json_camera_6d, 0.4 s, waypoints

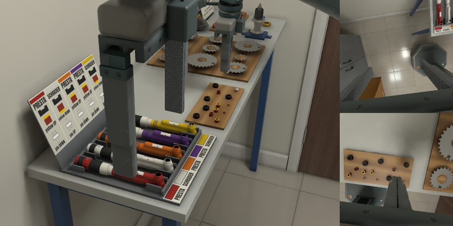R 169 -141 1351, -1 85 53, 38 -49 79, 1. L -20 20 515, -1 85 53, 38 -49 79, 128. Base. Camera 1542, 1 -85 -53
{"right": {"position": [0.169, -0.141, 1.351], "rotation": [-0.927, -0.208, 0.313, 0.376, -0.488, 0.788], "gripper": 0.001}, "left": {"position": [-0.020, 0.020, 0.515], "rotation": [-0.924, -0.205, 0.322, 0.381, -0.486, 0.787], "gripper": 0.128}, "base": [0.000, 0.000, 0.000]}

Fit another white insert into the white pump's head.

{"right": {"position": [0.097, -0.067, 1.213], "rotation": [-0.927, -0.203, 0.316, 0.375, -0.488, 0.788], "gripper": 0.000}, "left": {"position": [-0.021, 0.021, 0.515], "rotation": [-0.924, -0.206, 0.321, 0.381, -0.486, 0.786], "gripper": 0.128}, "base": [0.000, 0.000, 0.000]}
